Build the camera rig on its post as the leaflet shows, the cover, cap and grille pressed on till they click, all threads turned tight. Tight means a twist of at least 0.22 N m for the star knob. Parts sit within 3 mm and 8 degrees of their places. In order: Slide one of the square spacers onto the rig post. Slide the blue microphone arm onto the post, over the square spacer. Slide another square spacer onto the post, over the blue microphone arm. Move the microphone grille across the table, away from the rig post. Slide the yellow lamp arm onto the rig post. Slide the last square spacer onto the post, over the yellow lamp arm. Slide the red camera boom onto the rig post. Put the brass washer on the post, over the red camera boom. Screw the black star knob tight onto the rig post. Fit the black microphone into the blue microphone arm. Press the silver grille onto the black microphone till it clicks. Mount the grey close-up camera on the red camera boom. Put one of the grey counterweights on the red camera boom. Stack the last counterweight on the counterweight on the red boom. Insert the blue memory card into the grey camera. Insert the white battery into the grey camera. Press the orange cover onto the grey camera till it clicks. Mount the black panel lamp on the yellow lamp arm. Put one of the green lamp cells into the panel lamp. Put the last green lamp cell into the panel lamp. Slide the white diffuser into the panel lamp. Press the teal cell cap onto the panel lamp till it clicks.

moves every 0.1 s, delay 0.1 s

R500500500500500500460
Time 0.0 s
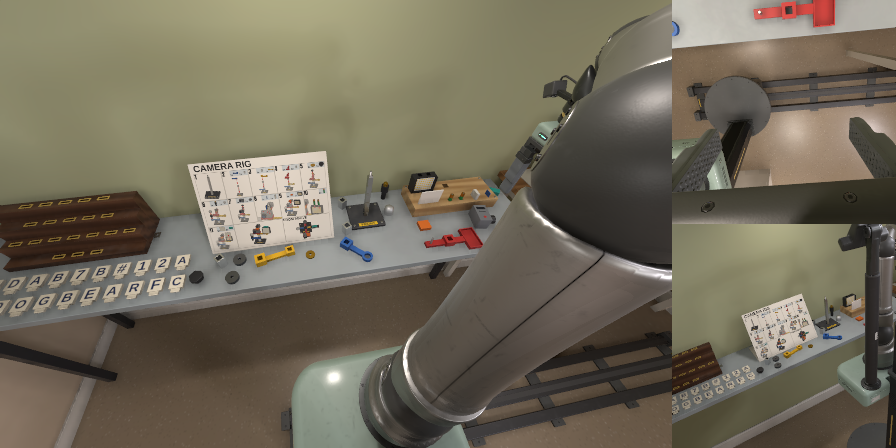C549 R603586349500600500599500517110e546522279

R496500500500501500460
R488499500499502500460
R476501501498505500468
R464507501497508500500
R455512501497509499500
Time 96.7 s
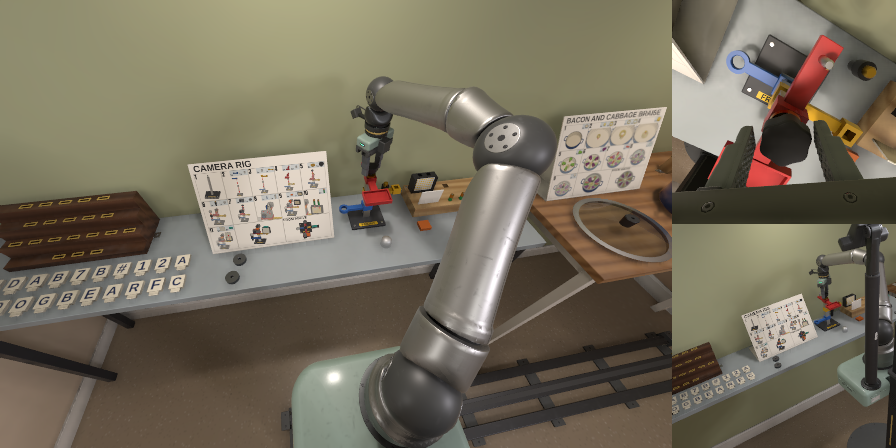C550 R532626414499600500564500576050e569555332

R499500500500447500500
R500500500500446500500
R500500500500446500500e510513505
R500500500500446500500
R501500500500446500500e510514505
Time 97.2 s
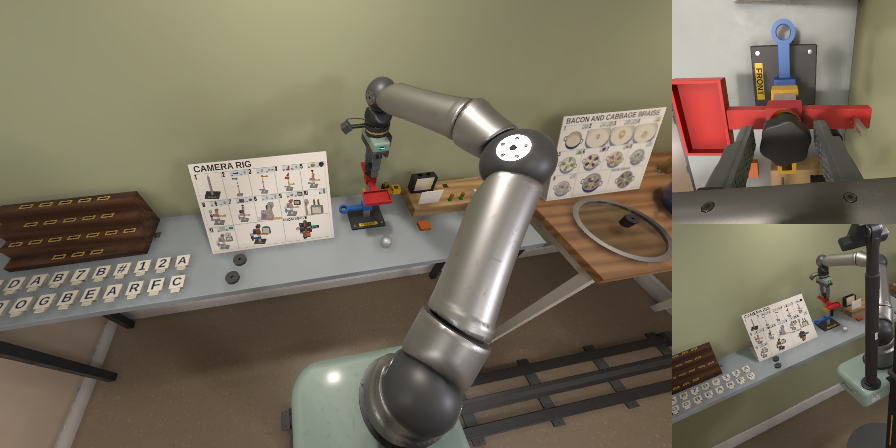C549 R532626414500600500467500594050e575562335

R500500500500446500500
R500501501500447500500
R500500500500447500500e507514504
R500500499500446500500
R500501500500446500500
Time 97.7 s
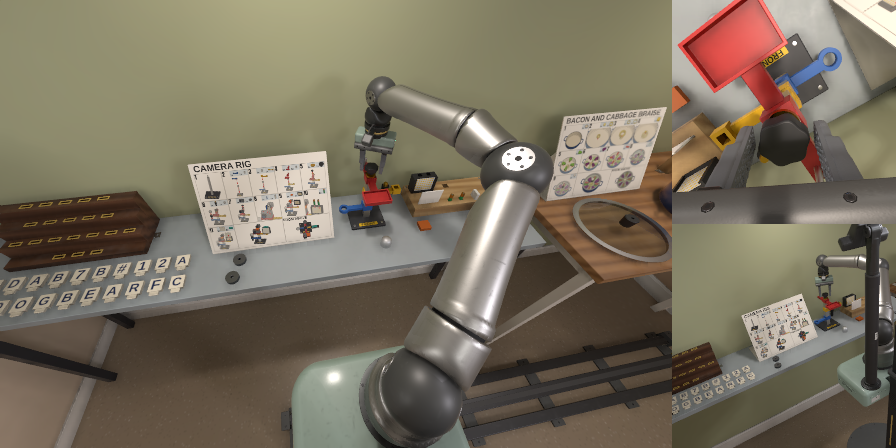C549 R532626414500600500402500520050e580569337

R499500500500459500500e505510504
R500500500500481500500
hold
hold
R500500500500500500460
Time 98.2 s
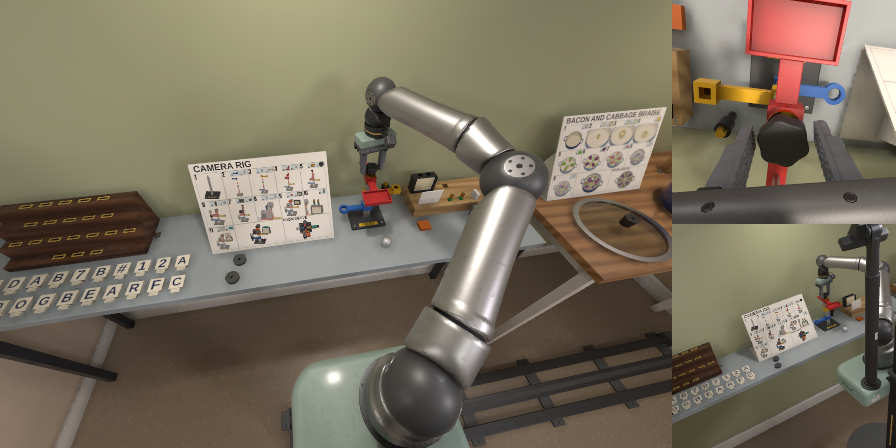C549 R532626414500600500407500462050e582573339

R500500500500500500460
R499500500500500500461
hold
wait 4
R499500500500523500500
R499500500500546500500
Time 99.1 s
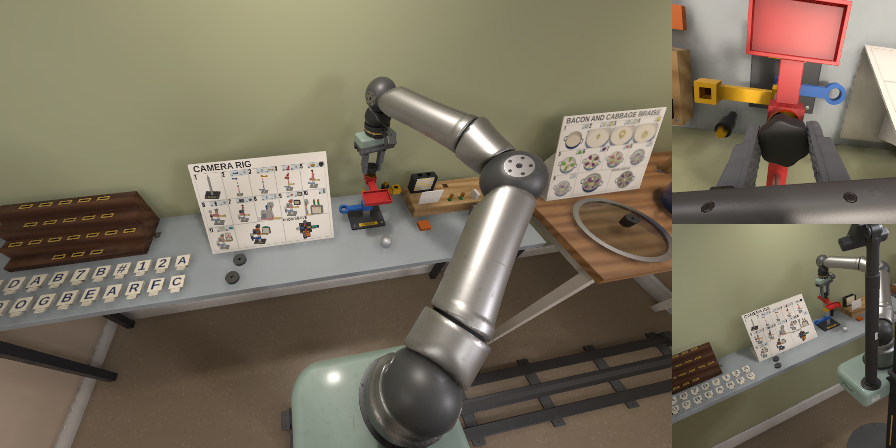C549 R532626414500600500407500462038e582573339

R499500500500553500500e495489496
R499500500500554500500
R499500500500554500500
R500500500500554500500e493488495
R500500500500554500500
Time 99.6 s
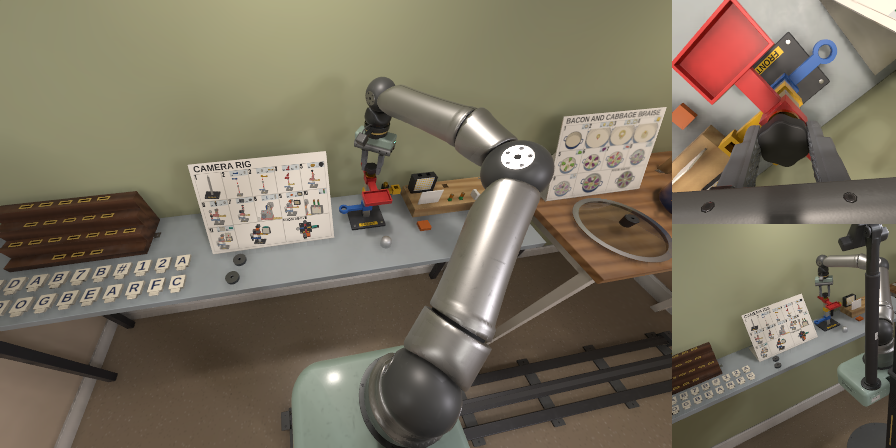C549 R532627414500600500416500555038e578566336

R500499500500554500500
R500499500500554500500e491488495
R500499500500554500500
R500499499500554500500
R500499499500554499500e489488496
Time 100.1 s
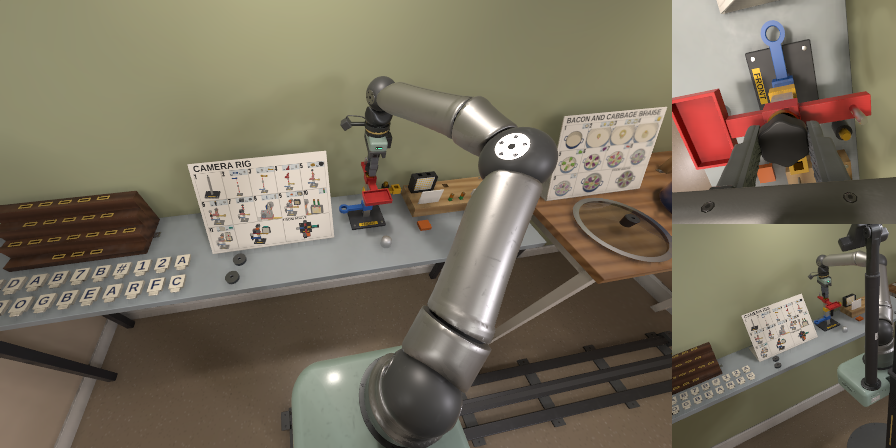C550 R532626414499600500505500600038e573559334

R500499499500554500500
R500499499500553500500
R500499499500553500500e487490497
R500499499500554500500
R500499499499554500500
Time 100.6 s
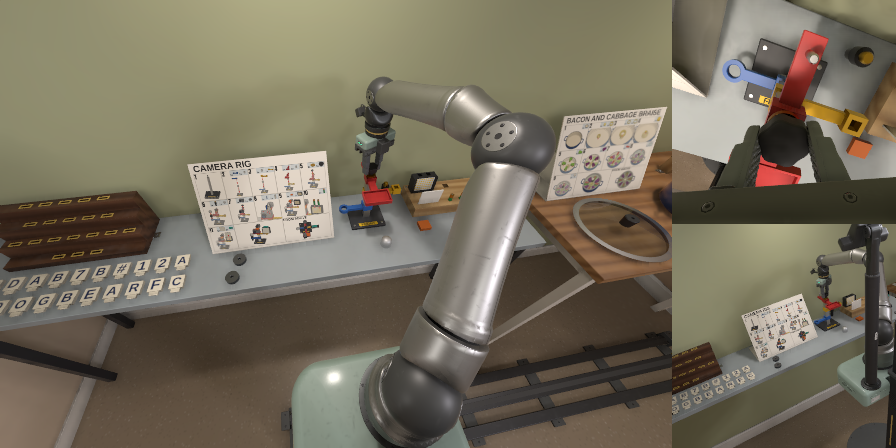C550 R532626414500600501588500547038e567553331

R500499499499554500500e487491497
R499499499500554500500
R499499499500554500500
R499499499499554500500e488494498
R499499499500553500500
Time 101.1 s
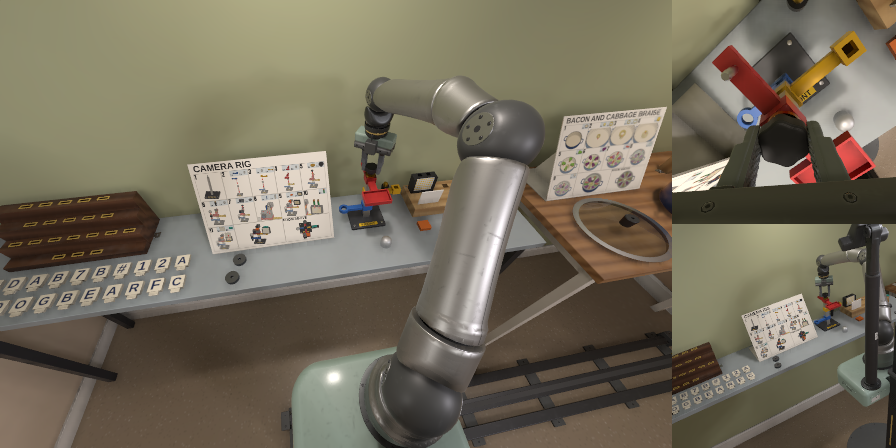C550 R532627414500600501585500448038e558548329

R499499499500553500500
R499499499500554500500
R499499499500554500500e489496498
R499499499500554501500
R499499499500554501500
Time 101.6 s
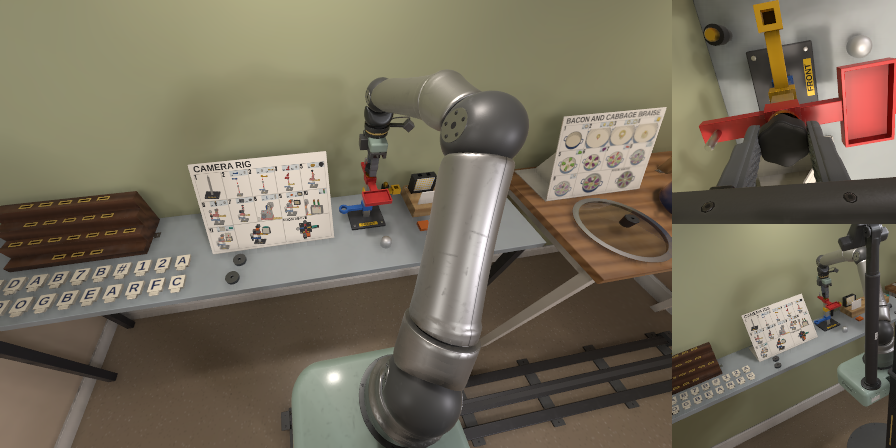C550 R532627414501600500499500400038e552545328

R499499499500553500500
R499499500500553500500e488498499
R499499500500550500500
R499498500500531500500
hold
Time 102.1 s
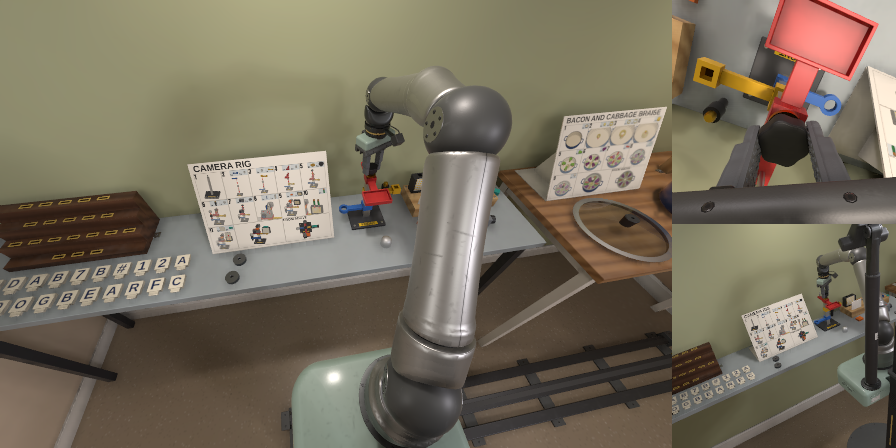C550 R532627414500600500415500448038e545543327

R499498500500501500500
hold
R499498500500500500512
hold
R500500500500496500500
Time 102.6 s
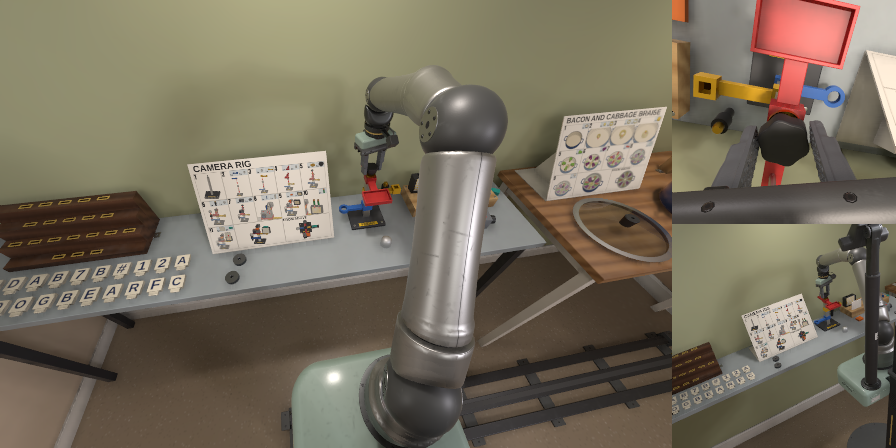C550 R532626414500600500410500456050e544543327

R501501500500477500500
R501501499500456500500
R500501499500448500500e515504502
R500500500499447500500
R501500501500446500500
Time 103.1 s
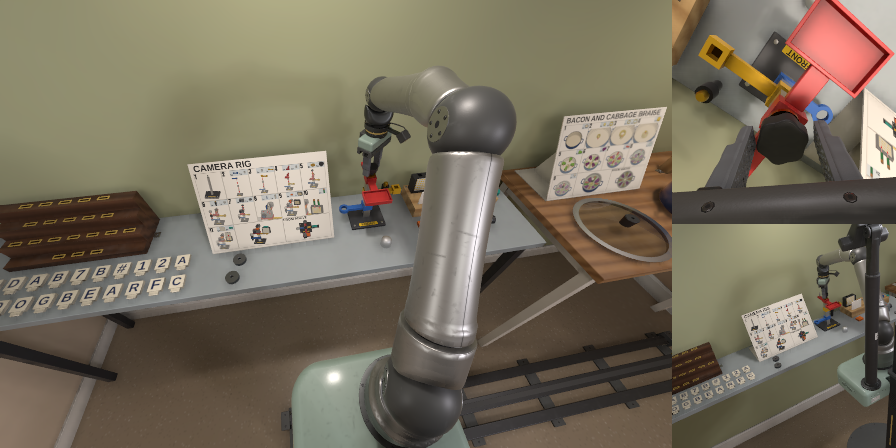C549 R532626414500600500446500416050e548543328

R500500500500446500500
R500500499500446500500e515505503
R500500500500446500500
R500500500500447500500
R499500500500447500500
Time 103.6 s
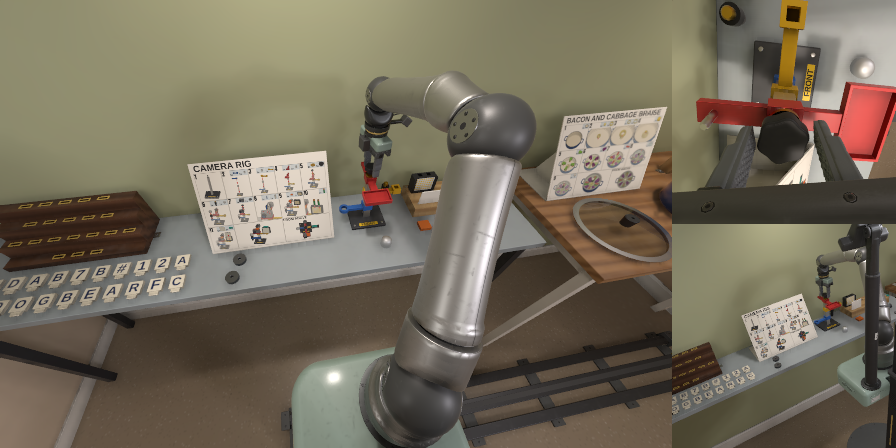C550 R532626414500600500546500411050e555546328

R500500501500446500500e515508504
R501500500500446500500
R500501500499447500500
R499500500500446500500e514510504
R500500500500446500500
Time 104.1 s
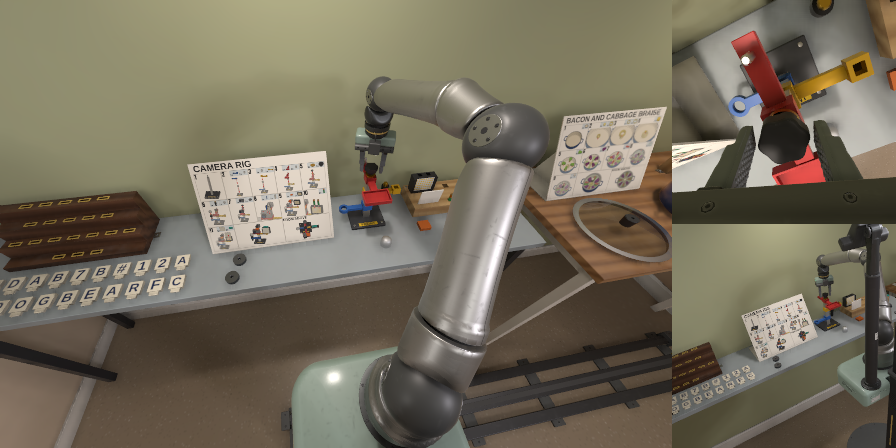C549 R532626414500600500600500494050e562550330

R501500500500447500500
R499500500500447500500e513511505
R500500500500446500500
R500500500500446500500
R499500500500446500500e512512505
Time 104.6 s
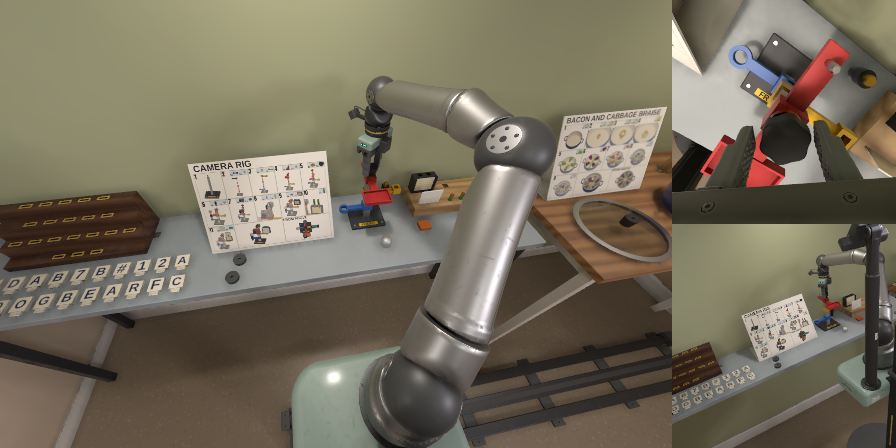C549 R532626414500600500556500583050e570556332

R500500500500447500500
R501501500500447500500
R500501500500446500500e511514505
R499500500500446500500
R501500500500447500500e509514504
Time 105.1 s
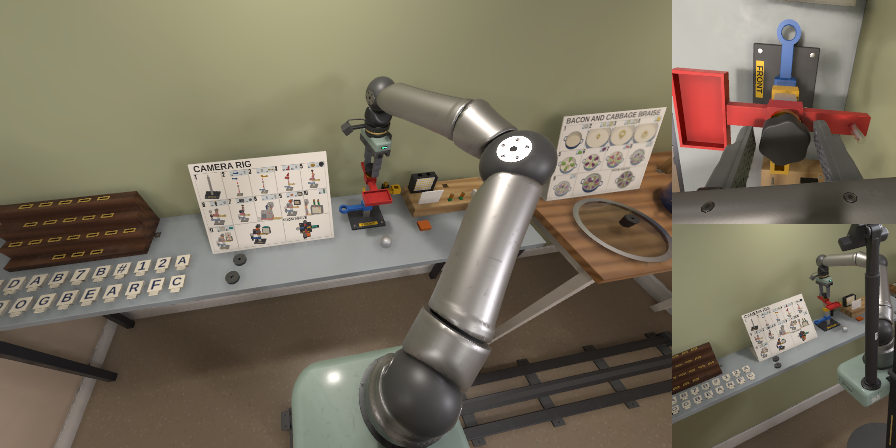C549 R532626414500600500457500590050e576563335

R500500499500447500500
R500500500500446500500
R499500500500446500500e508514505
R500501500500446500500
R501501500500450500500
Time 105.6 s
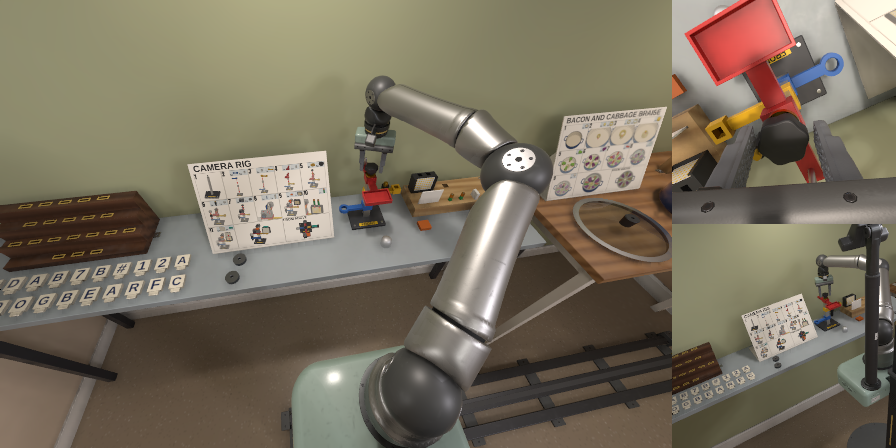C549 R532626414500600500400500510050e580570338

R500500500500470500500
R500500500500490500500
hold
hold
R500500500500500500460
R500500500500500500460
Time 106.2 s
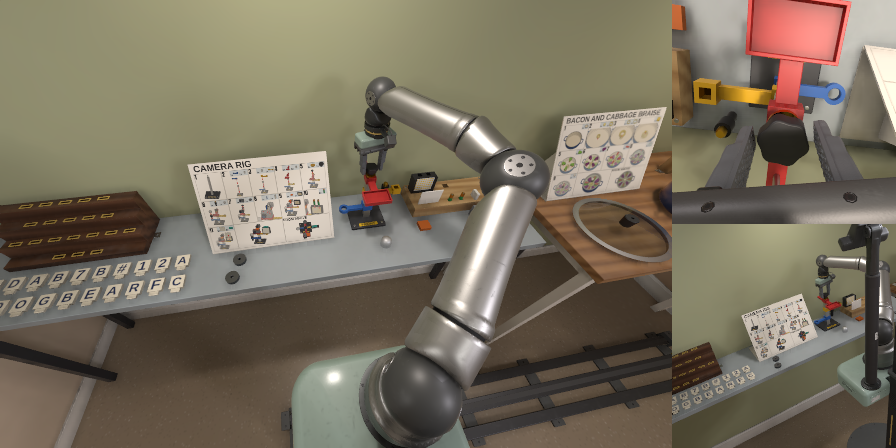C549 R532626414500600500407500463050e582572338

R500500500500500500460
R499500500500500500490
R499500500500500500490
R499500500500500500490
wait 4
R499500500500523500500e499498499
R499500500500546500500
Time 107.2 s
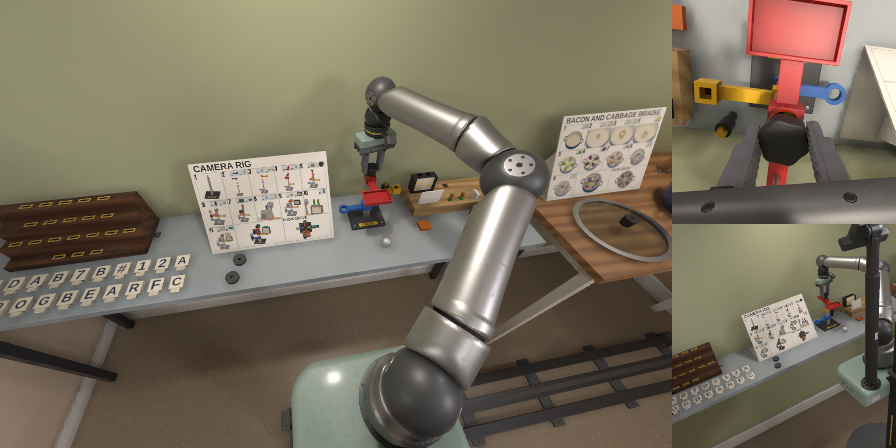C549 R532626414500600500406500467038e581572338

R499500500500553500500
R499500500500554500500e494488495
R499500500500554500500
R500500500500554500500
R500500500500554500500e493488496
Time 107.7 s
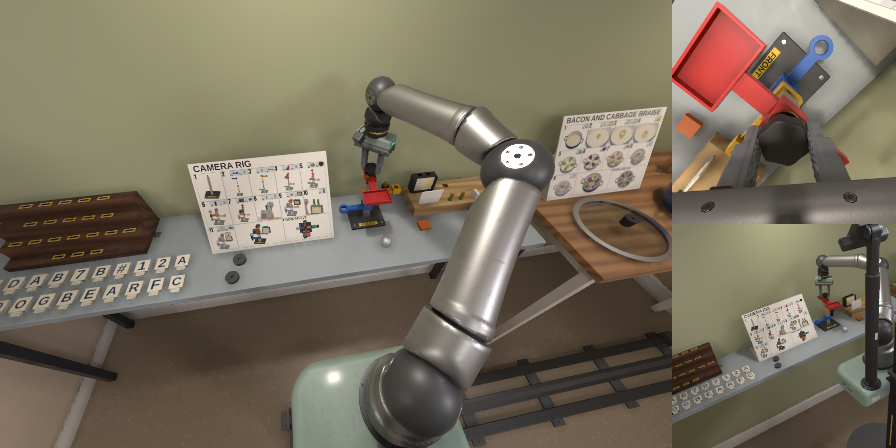C549 R532626414500600500423500564038e578566336

R500500500500553500500
R500500500500554500500
R500500500500554500500e490488495
R500500499500554500500
R500499499500554500500e490488496
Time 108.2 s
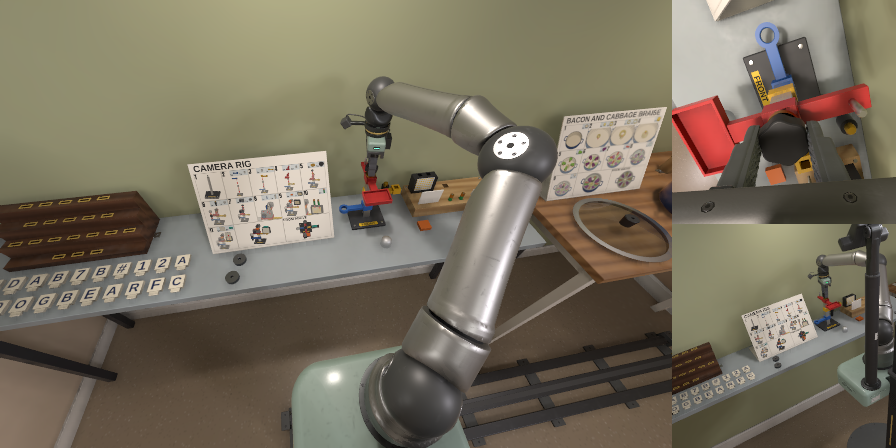C550 R532626414499600500515500599038e573559334

R500499499500554499500
R500499499500553499500
R500499499500554500500e488490496
R500499499500554500500
R500499499500554500500
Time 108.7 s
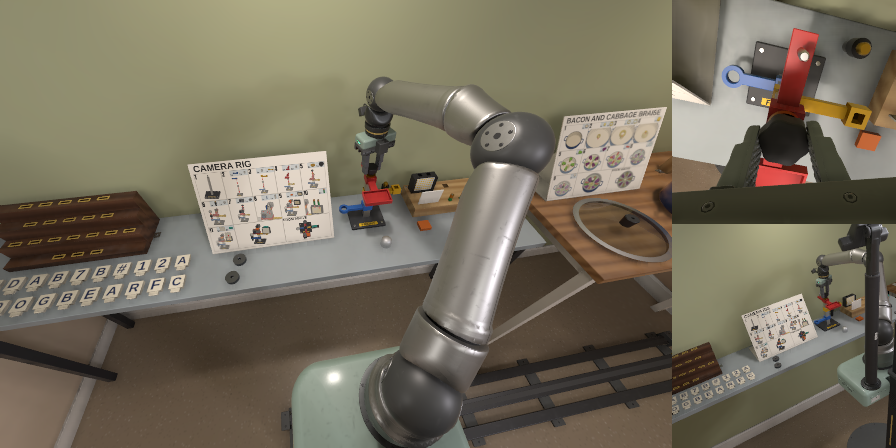C550 R532626414499600500593500537038e567553331

R500499499499553500500e487491497
R499499499499553500500
R499499499500554500500
R499499499500554500500e488494497
R499499499500554500500
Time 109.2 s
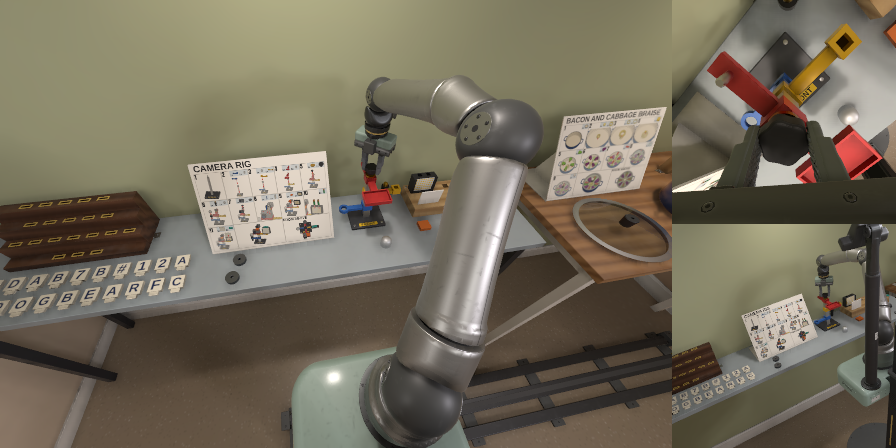C550 R532627414500600500579500439038e559548329

R499499499500554500500
R499499499500553500500
R499499499500553500500e488495498
R499499499500554500500
R499499499500554500500
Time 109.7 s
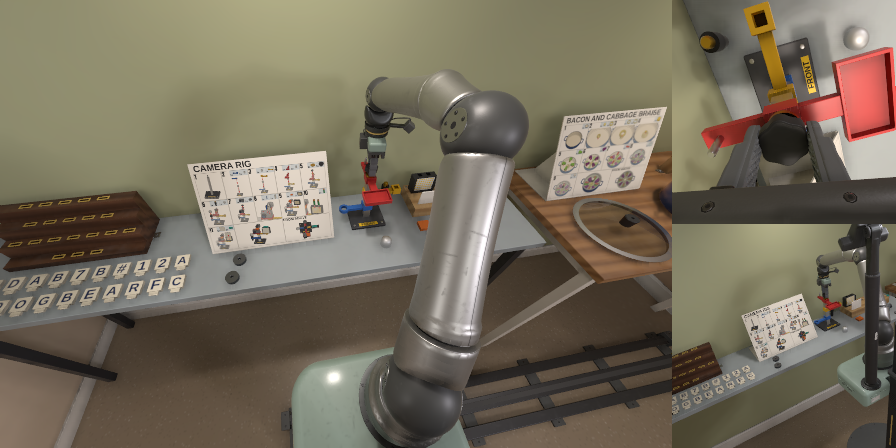C550 R532627414500600500489500401038e552545328

R499499500500554500500
R499499500500554500500e490498499
R499499500500550500500
R499499500500530500500
R499499500500510500500
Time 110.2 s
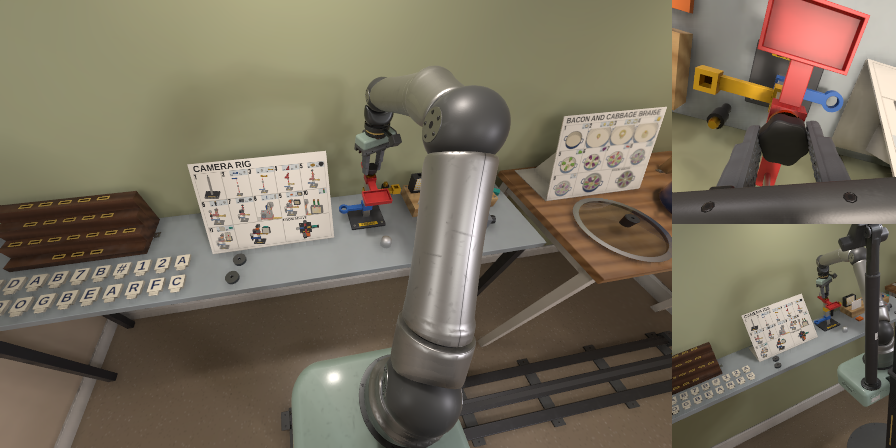C550 R532627414500600500412500453038e545543328

hold
hold
R499499500500500500512
hold
hold
hold
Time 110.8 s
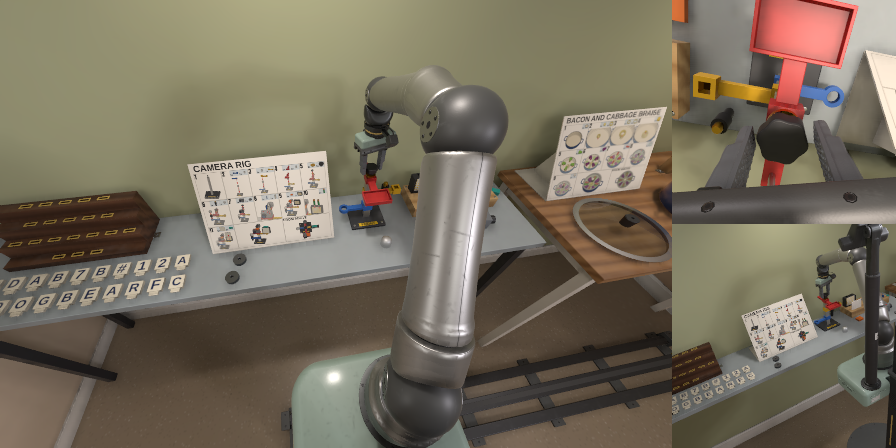C549 R532626414500600500410500456050e544543328

R501500500500496500500
R500500500500477500500
R500500500500457500500
R501500500500448500500e514503501
R501500500500446500500
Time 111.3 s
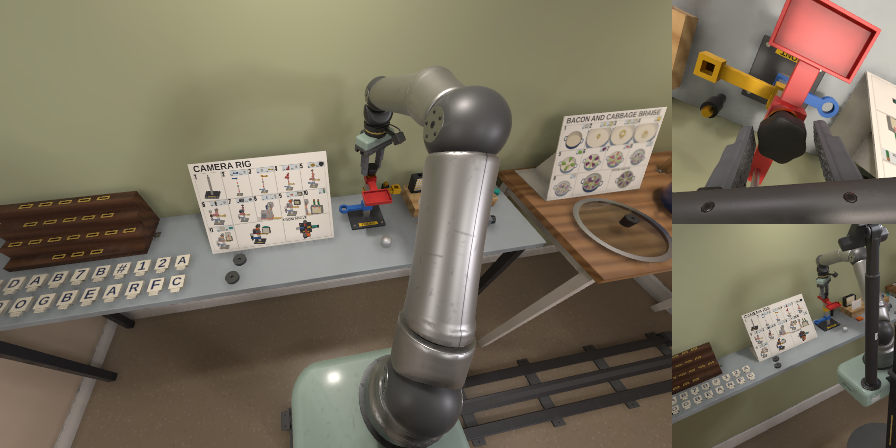C549 R532626414500600500430500428050e546543328

R500500500500446500500
R499500500500446500500
R500500500500446500500e516506503
R501501500499447500500
R501500500499447500500
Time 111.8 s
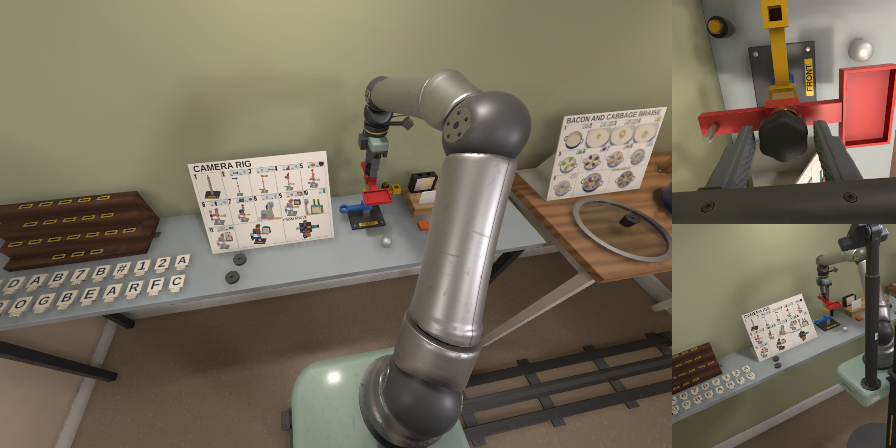C549 R532626414500600501527500404050e554545328

R499500500500446500500
R500500500500446500500e515507502
R500500500500446500500
R500500500500446500500
R499500500500447500500e514509504
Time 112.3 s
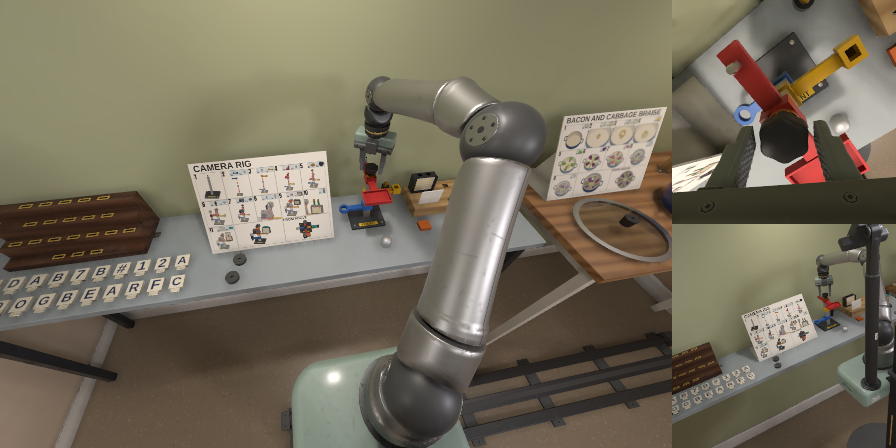C550 R532626414500600500596500473050e561549330

R500501500499447500500
R501501500500446500500
R500500500500446500500e514511504
R500499500500447500500
R500500500500447500500
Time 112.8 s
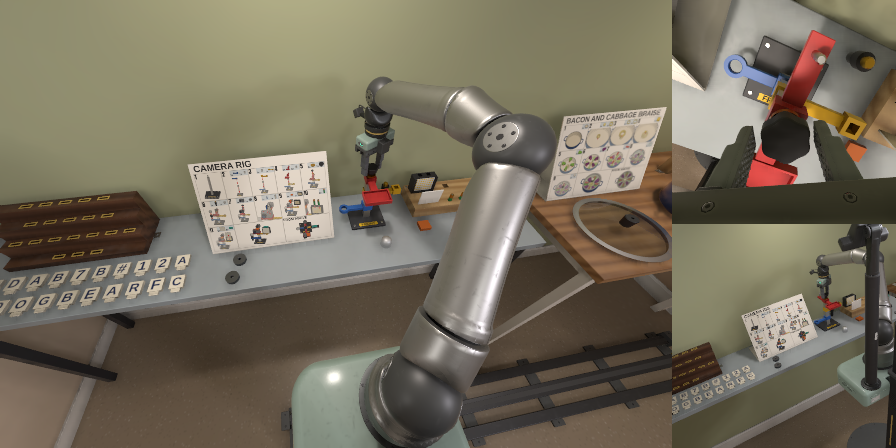C549 R532626414500600500572500569050e569555332

R499500499500446500500e512513505
R500500500500446500500
R501501501500446500500
R500500500500446500500e510514505
R500500500500446500500
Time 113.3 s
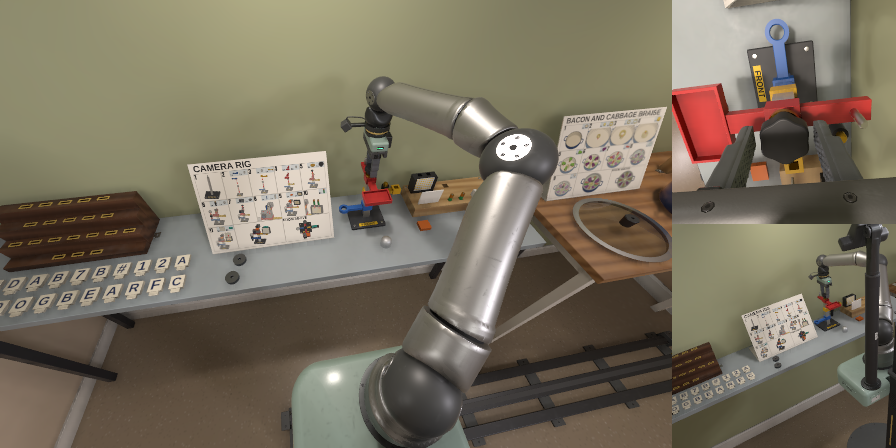C549 R532626414500600500477500597050e575561334

R501501500500447500500
R499500500500447500500e508514505
R499500500500446500500
R500500500500446500500
R500500500500446500500e507513504
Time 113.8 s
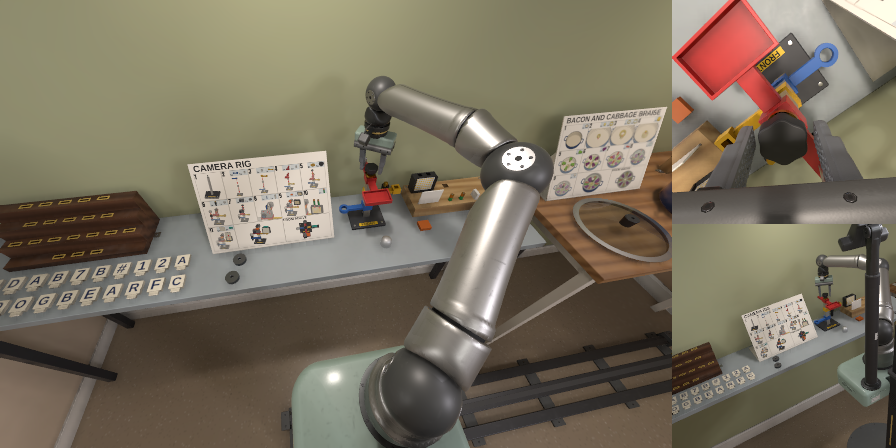C550 R532626414500600500405500530050e579568337

R501501500500450500500
R501501500500470500500
R499500500500490500500
hold
R500500500
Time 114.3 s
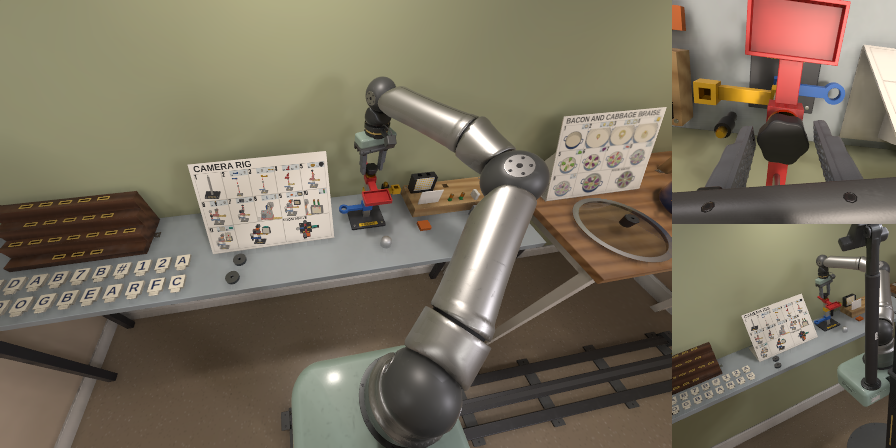C549 R532626414500600500407500463050e582573339

R501500500500500500460
R500500500500500500460
R499500500500500500461
hold
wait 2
R499500500500523500500e499497498
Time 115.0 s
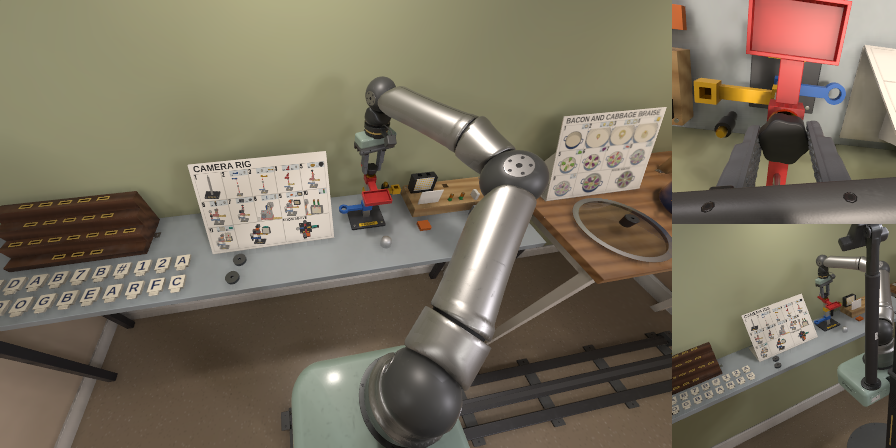C549 R532626414500600500407500462038e582573338

R499500500500546500500
R499500500500553500500e494488496
R499500500500554500500
R499500500500554500500e494488495
R500500500500554500500
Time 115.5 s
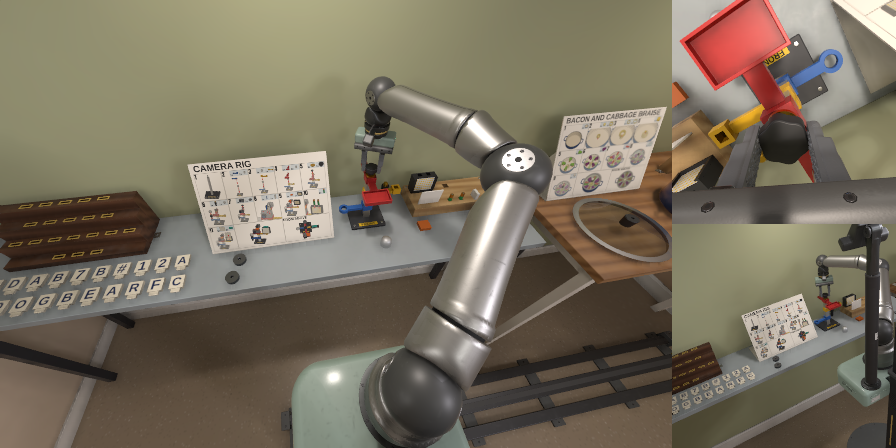C549 R532626414500600500407500537038e579568337

R500500500500554500500
R500500500500554500500e492488495
R500500500500554500500
R500500499500554500500
R500500499500554500500e490488496
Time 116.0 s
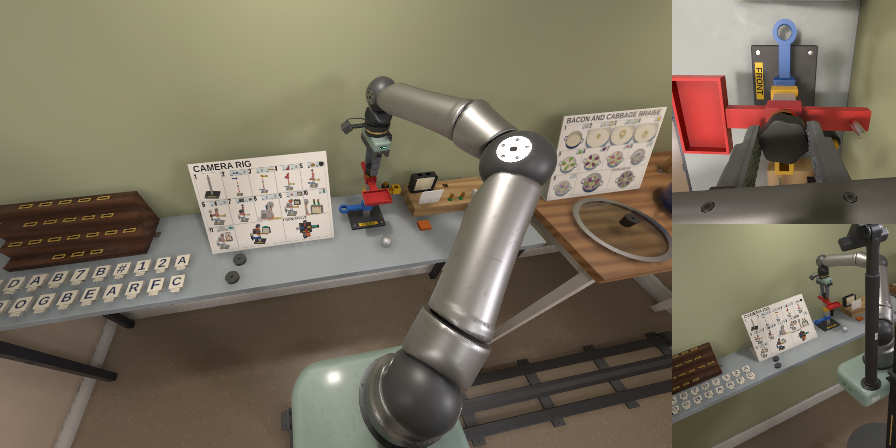C549 R532626414500600500484500599038e574561334

R500500499500553499500
R500499499500554499500e489489496
R500499499500554500500
R500499499500554500500
R500499499500553500500
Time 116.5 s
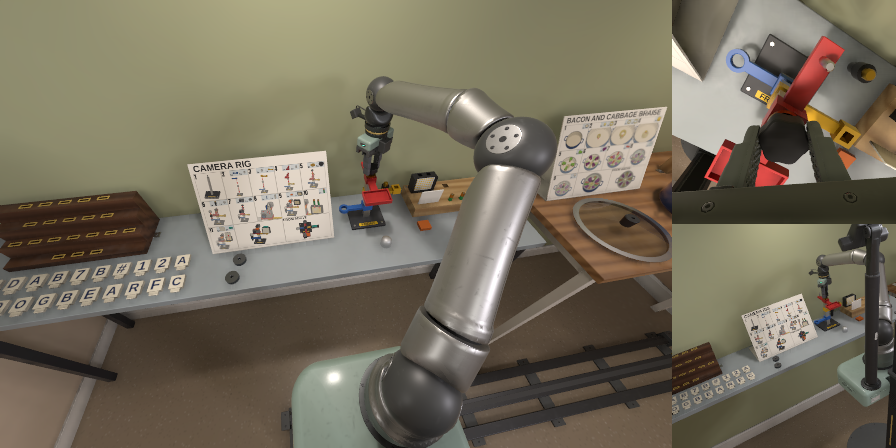C550 R532626414499600500577500564038e568554332

R500499499500553500500e488491497
R499499499499554500500
R499499499499554500500
R499499499500554500500e487492497
R499499499500554500500
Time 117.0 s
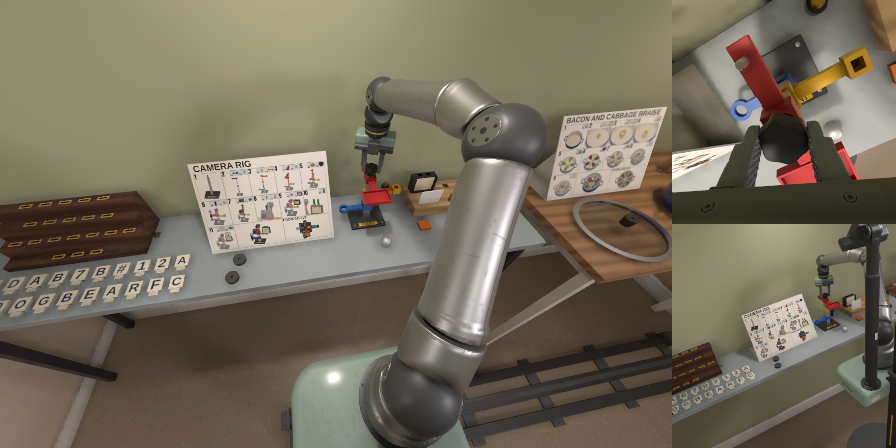C550 R532626414500600500594500467038e561549330

R499499499500554500500
R499499499500554500500
R499499499500553500500e488495498
R499499499500553500500
R499499499500554500500
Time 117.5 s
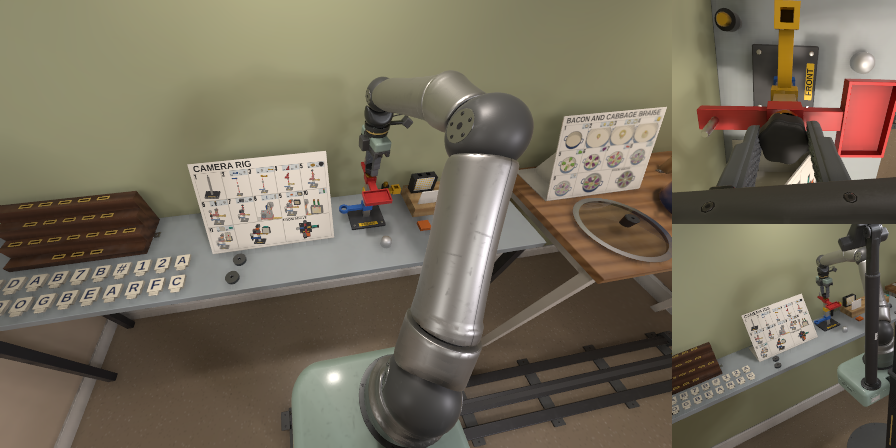C550 R532626414500600500519500402038e553545328

R499499499500554500500
R499499499500553500500e490497499
R499499500500553500500
R499499500500550500500
R499499500500531500500
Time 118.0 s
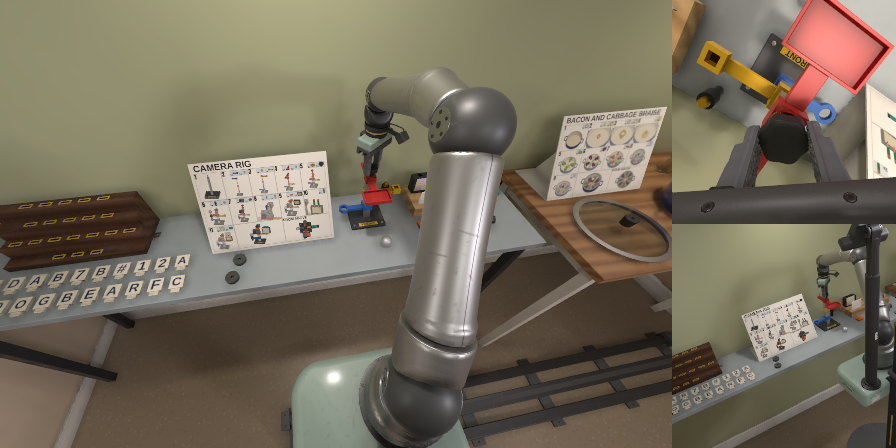C550 R532627414500600500426500433038e546543328

R499499500500511500500
hold
hold
R499499500500499500512
hold
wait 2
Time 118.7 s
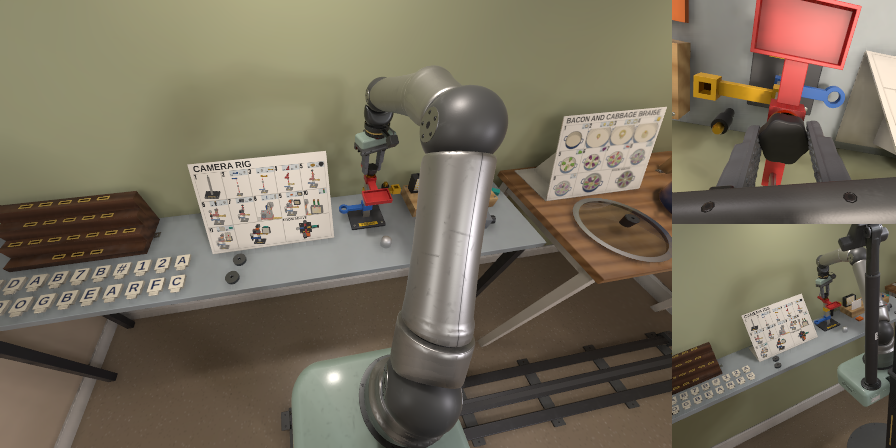C550 R532627414500600500410500456038e544543328

hold
hold
R501500500500496500500
R501500500500477500500
R500500500500457500500e512502501
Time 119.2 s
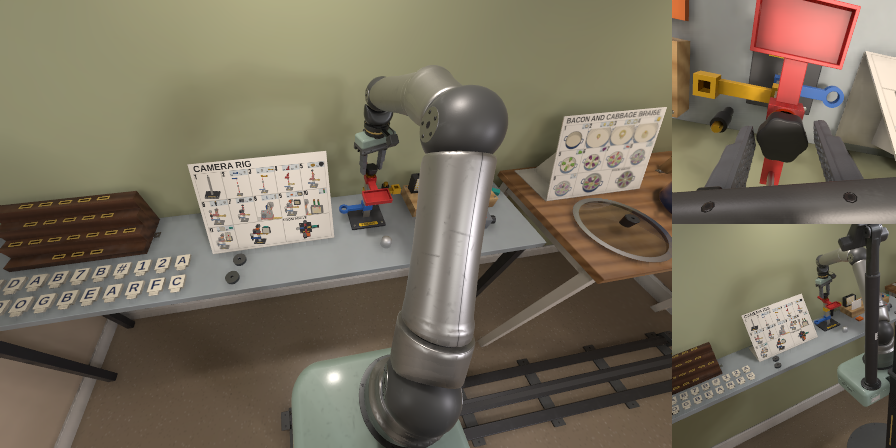C549 R532626414500600500411500454050e544543327

R500501500500449500500
R501500500500447500500
R500500500500447500500
R500500500500447500500e515505502
R500500500500447500500
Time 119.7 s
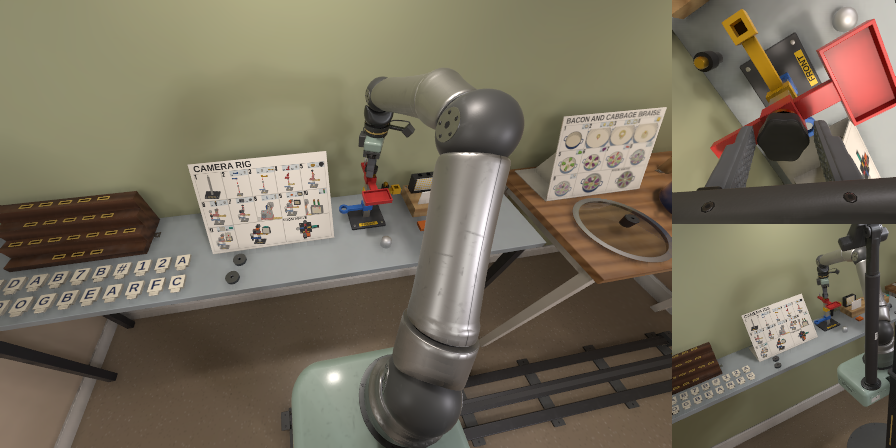C549 R532626414500600500484500401050e550544328

R501500500500447500500
R500500500500447500500
R500500500499447500500e515508503
R500500500499447500500
R500500500500447500500
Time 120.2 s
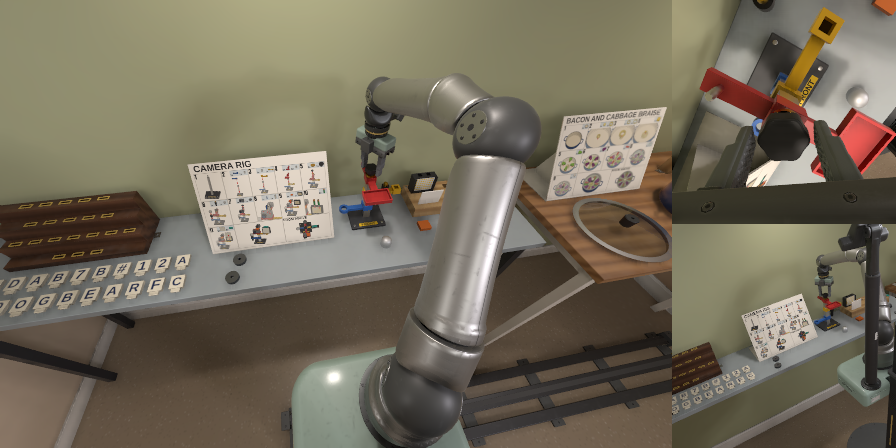C549 R532626414500600500576500435050e558548329

R499500500500447500500e514508503
R500500500500447500500
R501501500500447500500
R500500499500447500500e514511504
R499500500500447500500
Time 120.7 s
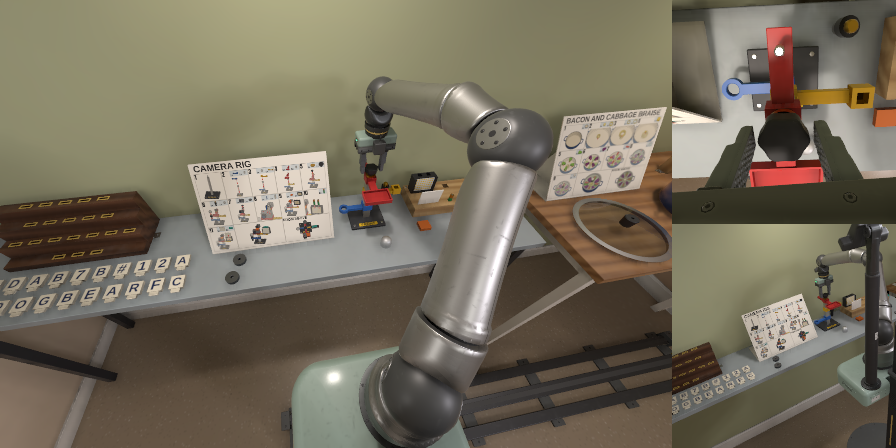C549 R532626414500600500595500531050e565552331

R500500501500447500500
R500500500500447500500e512512505
R500501500500447500500
R500501500500447500500
R500500500500451500500e510512504
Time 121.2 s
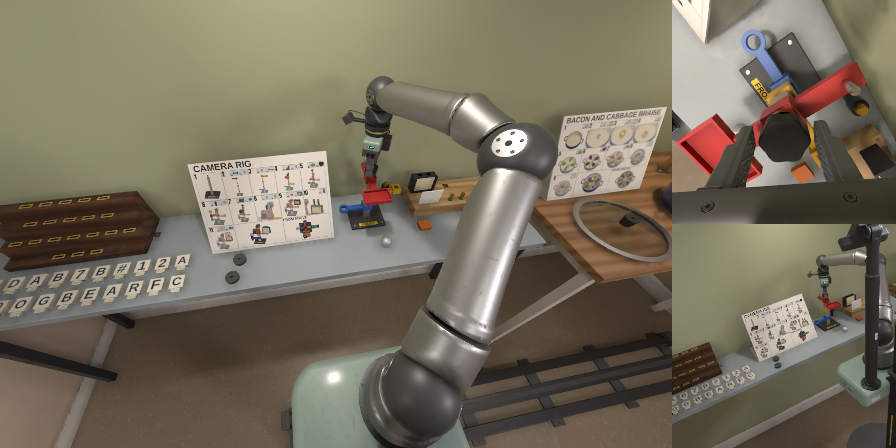C550 R532626414500600500523500597050e572558333

R500500500500470500500
R500500500500490500500
hold
hold
R500500500500501500460
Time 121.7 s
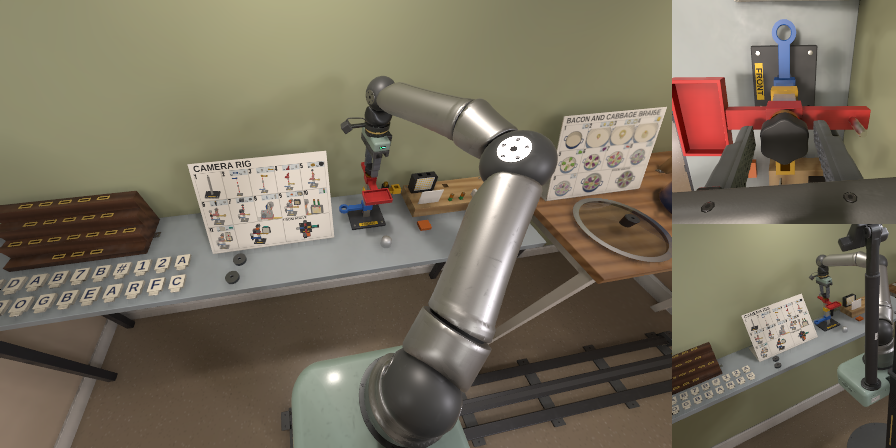C549 R532626414500600500475500597050e575561335

R500500500500500500460
R500500500500500500460
R500500500500500500490
R500500500500500500490
R500500500500500500490
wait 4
R500500500500522500500
